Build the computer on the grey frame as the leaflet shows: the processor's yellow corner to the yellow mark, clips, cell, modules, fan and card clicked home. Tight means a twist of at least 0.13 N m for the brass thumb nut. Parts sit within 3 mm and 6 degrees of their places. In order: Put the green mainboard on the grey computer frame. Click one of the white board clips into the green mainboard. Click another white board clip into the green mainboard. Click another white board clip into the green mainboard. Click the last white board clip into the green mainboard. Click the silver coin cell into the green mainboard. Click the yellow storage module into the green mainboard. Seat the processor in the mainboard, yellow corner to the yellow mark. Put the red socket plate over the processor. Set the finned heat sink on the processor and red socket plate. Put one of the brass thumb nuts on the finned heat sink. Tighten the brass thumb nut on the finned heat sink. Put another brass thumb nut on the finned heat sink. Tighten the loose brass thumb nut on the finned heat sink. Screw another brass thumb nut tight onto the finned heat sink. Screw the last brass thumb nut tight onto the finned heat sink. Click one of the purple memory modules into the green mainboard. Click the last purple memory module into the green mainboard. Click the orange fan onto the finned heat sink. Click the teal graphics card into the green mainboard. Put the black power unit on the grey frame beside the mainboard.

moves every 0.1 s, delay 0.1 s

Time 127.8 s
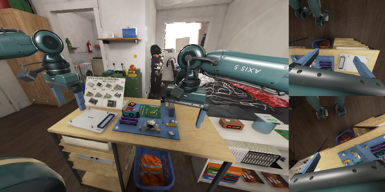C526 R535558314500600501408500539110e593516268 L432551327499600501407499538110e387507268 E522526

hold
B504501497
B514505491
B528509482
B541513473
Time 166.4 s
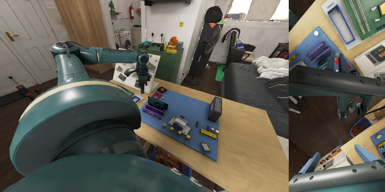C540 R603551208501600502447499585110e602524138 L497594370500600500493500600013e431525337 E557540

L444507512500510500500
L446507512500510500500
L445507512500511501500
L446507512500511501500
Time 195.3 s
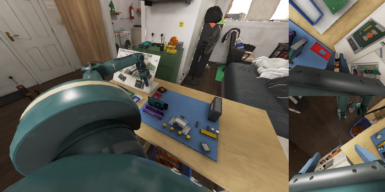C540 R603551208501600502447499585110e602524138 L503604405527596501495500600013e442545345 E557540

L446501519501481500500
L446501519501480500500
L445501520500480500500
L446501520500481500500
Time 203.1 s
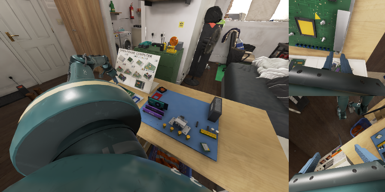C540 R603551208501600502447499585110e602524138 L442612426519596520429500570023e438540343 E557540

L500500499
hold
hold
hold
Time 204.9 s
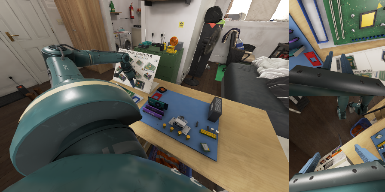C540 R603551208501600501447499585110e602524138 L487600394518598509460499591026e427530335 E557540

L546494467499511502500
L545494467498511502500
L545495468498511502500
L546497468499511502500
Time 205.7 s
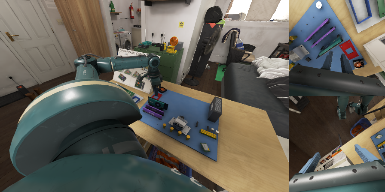C540 R603551208501600501447499585110e602524138 L525597367514599502490499599026e442541345 E557540

L546502468500511503500e545518513
L546504468500511502500
L546505468500512502500
L545508468500511502500
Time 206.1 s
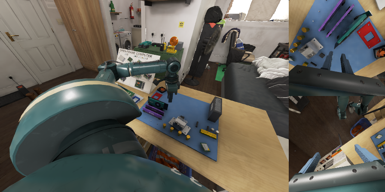C540 R603551208501600501447499585110e602524138 L544598353510600500506500600026e462550351 E557540

L546510468501511502500
L545511469501511502500
L545511469501511502500
L544510469501511502500
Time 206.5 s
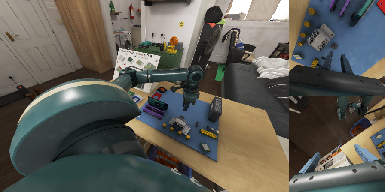C540 R603551208501600501447499585110e602524138 L566603337506600499525499597026e490558349 E557540

L545510468501511502500
L545511468501511502500e551499482
L544510470501511502500e547495480
L539509474501509501500e542497478
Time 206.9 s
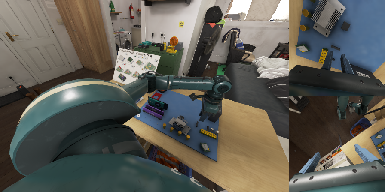C540 R603551208501600501447499585110e602524138 L584607325502600500539499592026e507559344 E557540

L532507478501507500500
L522505485501505500500
L513503491500504500500
hold
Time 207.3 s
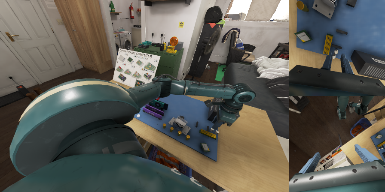C540 R603551208501600501447499585110e602524138 L596610316500600501549499587026e523559334 E557540

hold
L500500500
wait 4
L500501500
L500504500
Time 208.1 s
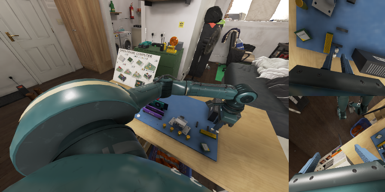C540 R603551208501600502447499585110e602524138 L596610316501600500549499587026e523559334 E557540

L499514500
L499523500
L500523500
L500515500
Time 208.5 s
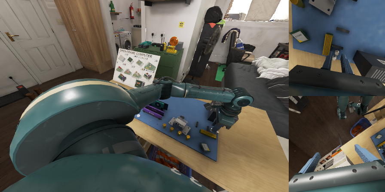C540 R603551208501600502447499585110e602524138 L596617316501600500549499587026e522562333 E557540

L500508500
hold
hold
L500500500500500500474
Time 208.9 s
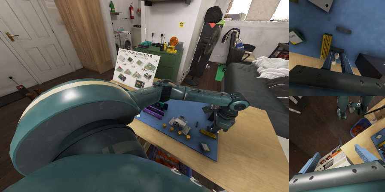C540 R603551208501600502447499585110e602524138 L596620316501600500549499587026e522563333 E557540

hold
hold
hold
hold
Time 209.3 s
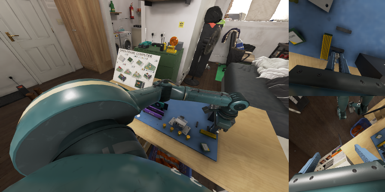C540 R603551208501600502447499585110e602524138 L596620316501600500549499587013e522563333 E557540

hold
L500493500
L498485501
L488477504
L475473507
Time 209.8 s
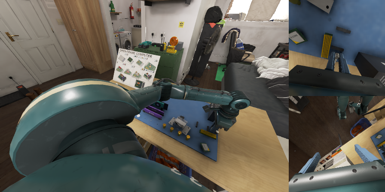C540 R603551208501600502447499585110e602524138 L595616316501600501549499587013e520561335 E557540

L461477511500500501500
L452482515
L447486516e452492525
L446488515
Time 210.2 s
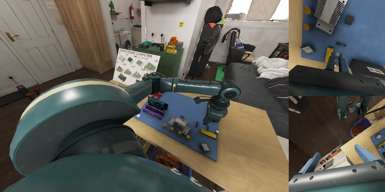C540 R603551208501600502447499585110e602524138 L581607321501600501549498587013e509560343 E557540

L446493516
L445498516
L445501516
L445501516
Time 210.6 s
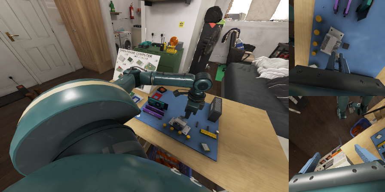C540 R603551208501600502447499585110e602524138 L555604329501600501549499587013e479555351 E557540

L446501516
L446502516
L445502516
L446502516
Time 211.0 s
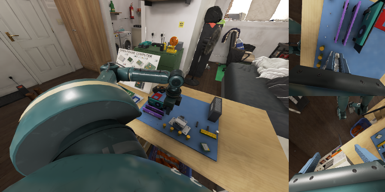C540 R603551208501600502447499585110e602524138 L534604335501600501549499587013e460550350 E557540

L446501516
L446501516
L446501516
L446502516e458469467
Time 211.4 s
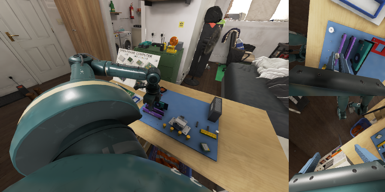C540 R603551208501600502447499585110e602524138 L508605343500600501549499587013e431534338 E557540

L446502516
L446501516
L445501517
L447501516
